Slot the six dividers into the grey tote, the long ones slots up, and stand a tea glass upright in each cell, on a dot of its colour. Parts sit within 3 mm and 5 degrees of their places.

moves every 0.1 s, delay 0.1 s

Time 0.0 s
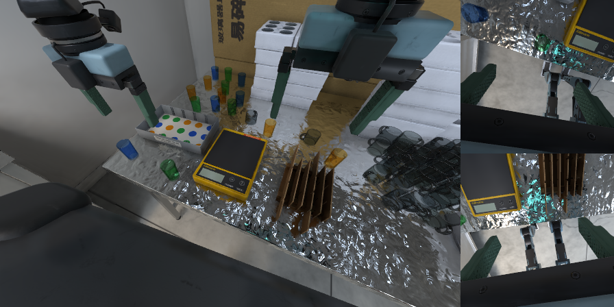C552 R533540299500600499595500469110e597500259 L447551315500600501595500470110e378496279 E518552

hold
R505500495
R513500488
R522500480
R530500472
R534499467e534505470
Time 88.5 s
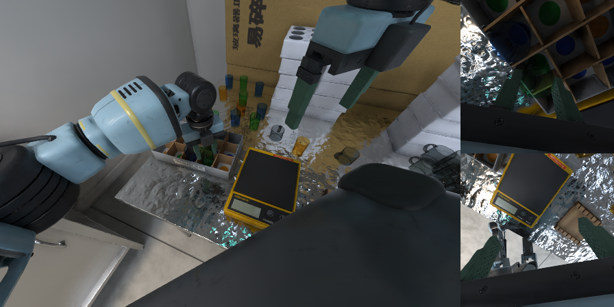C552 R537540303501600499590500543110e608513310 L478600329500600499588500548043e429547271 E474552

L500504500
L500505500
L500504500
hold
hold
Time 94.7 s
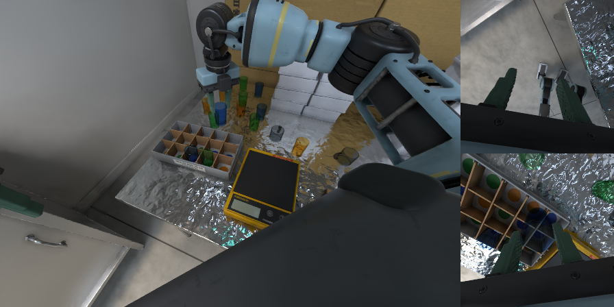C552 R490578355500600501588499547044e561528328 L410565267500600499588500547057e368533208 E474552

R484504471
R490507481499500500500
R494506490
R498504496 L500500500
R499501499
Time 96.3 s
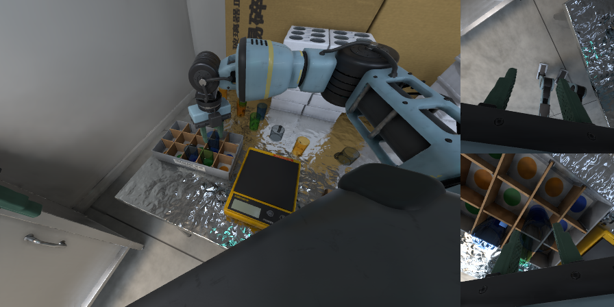C552 R485597343500600500589500546044e561537329 L410565267500600500588500547057e368533208 E474552

hold
R500500500
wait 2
R500502500
R500505500
R500506500
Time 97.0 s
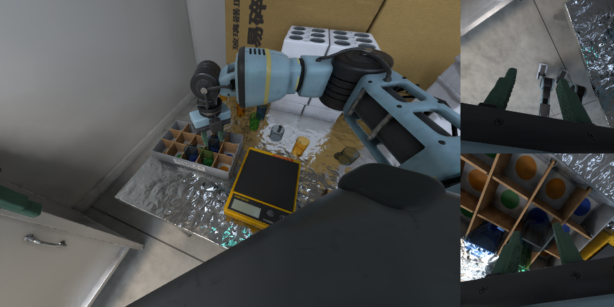C552 R486601343499600500589500546044e561539329 L410565267500600500588500547057e368533208 E474552

R500504500
R500502500
hold
hold
R500502500499501500513
hold
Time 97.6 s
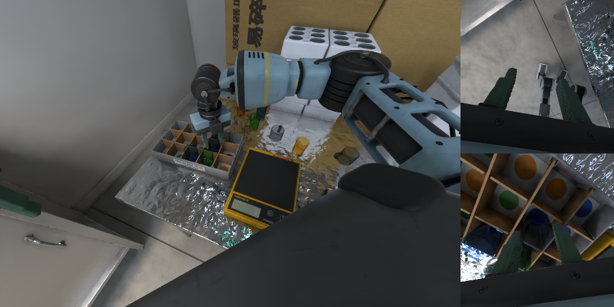C552 R485603343500600500589500546044e561539329 L410565267500600500588500547057e368533208 E474552

R500501500500500500500
hold
R500493500
R500482500
R508475507e506486500
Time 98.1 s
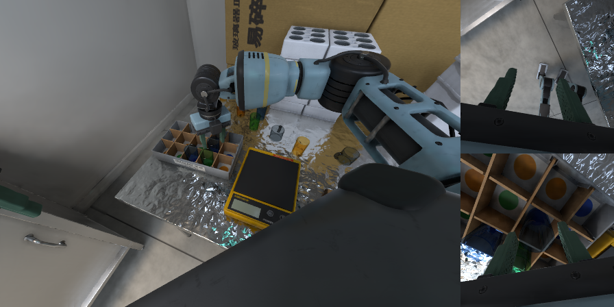C552 R485601343500600500589500545057e561538329 L410565267500600500588500547057e368533208 E474552

R521475518e518485499
R532481528e526489498
R538488533
R541495536
R541498536
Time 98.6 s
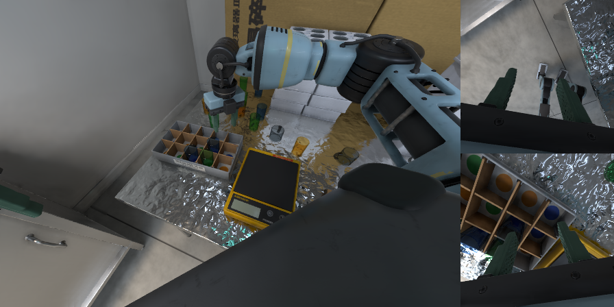C552 R500591356499600500589501545057e574534328 L410565267500600500588500547057e368533208 E474552

R540501535501500499500
R540503535
R537505533
R532508528
R522510519
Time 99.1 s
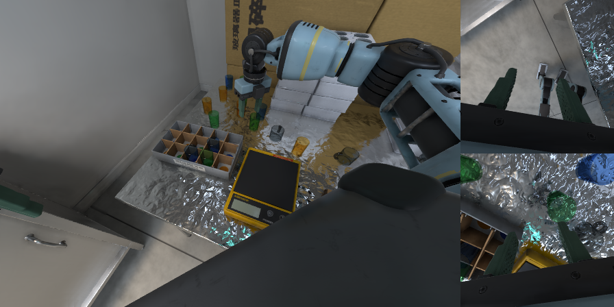C552 R520592373500600500589500545057e582536327 L410565267500600500588500547057e368533208 E474552

R511510510
R504508504
R502504502
hold
hold
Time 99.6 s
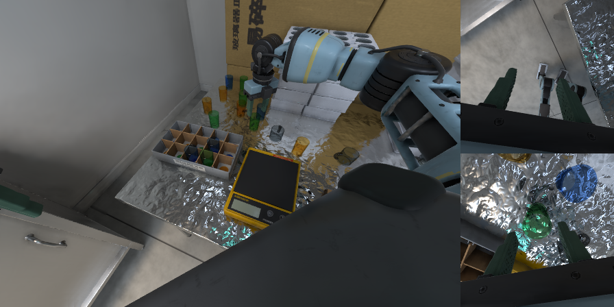C552 R527596379500600500589500545057e584538326 L410565267500600500588500547057e368533208 E474552

hold
R498510499
R498519499
R499519500
R500512501
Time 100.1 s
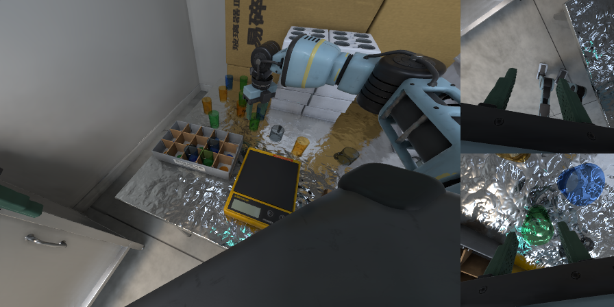C552 R527602378500600500589500545057e583541327 L410565267500600500588500547057e368533208 E474552

R500506500
hold
hold
R500500500500500500476
hold
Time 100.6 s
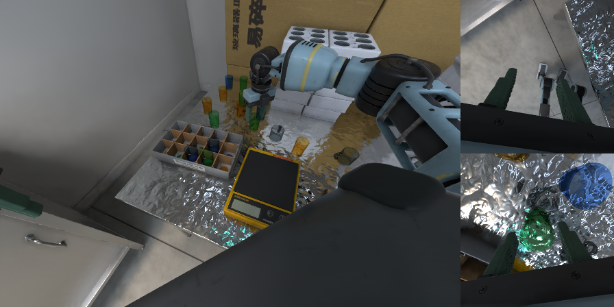C552 R527604378500600500589500545057e583541327 L410565267500600500588500547057e368533208 E474552

hold
hold
R500498500
R500489500e499492501
R500477500e502487499
R498465499e501485499
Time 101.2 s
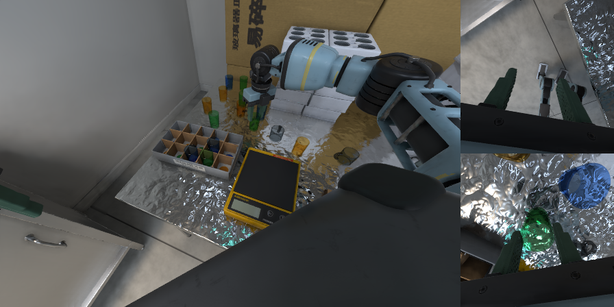C552 R527600378500600500589500545043e583538326 L410565267500600499588500547057e368533208 E474552

R494457497e497483500
R483459490e491482501
R472467483e486483502
R463478478
R459486476
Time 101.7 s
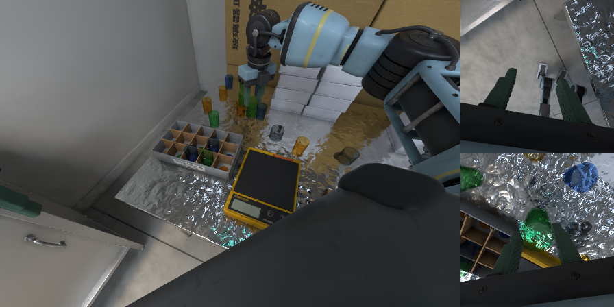C552 R517580373500600500589500545043e578529327 L410565267500600499588500547057e368533208 E474552

R457493476
R457496475
R456499474
R457501475500500501500
R457502475e468498499
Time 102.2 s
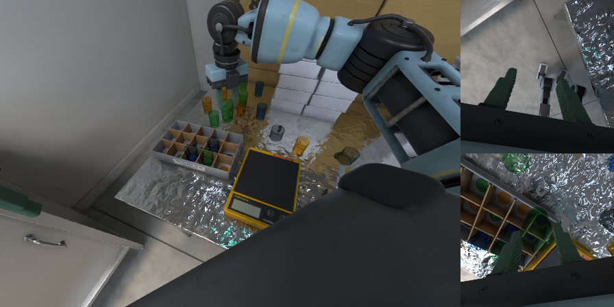C552 R493577359500600500589500545043e562528328 L410565267500600500588500547057e368533208 E474552

R457503475e466498498
R463505478e470499497
R470507483
R481507490
R491507495
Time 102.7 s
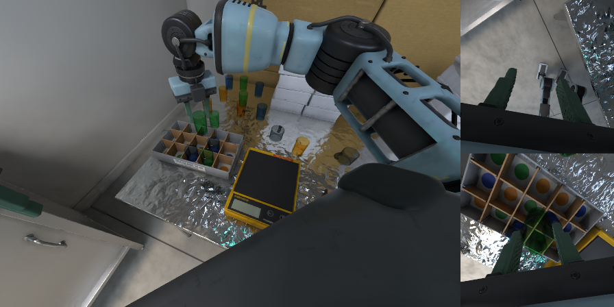C552 R473580348500600500589500545043e547528327 L410565267500600500588500547057e368533208 E474552

R497504498
hold
hold
R500511499499500500500
R500522499
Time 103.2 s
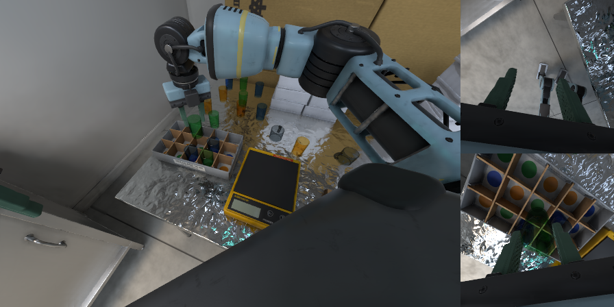C552 R472582347499600501589500545043e546530327 L410565267500600500588500547057e368533208 E474552

R500531500
R499535500
R500533499
R500525500
R500516500
